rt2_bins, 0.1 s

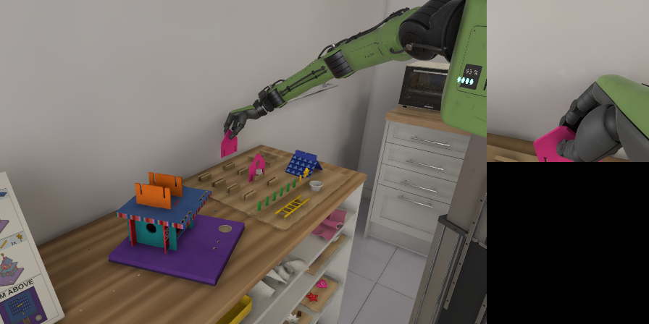R 297 -747 1019, 55 27 -79, 47 -88 3, 0, tips 15 39 124, 23 53 125, 7 53 125, -10 42 56. Base. Camera 728 404 1439, -36 -85 -39, -92 38 3

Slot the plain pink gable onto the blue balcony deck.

0 128 128 135 128 128 128 255 128 128 128 128 128 128 128 128 128 128 128 128 128 128 128
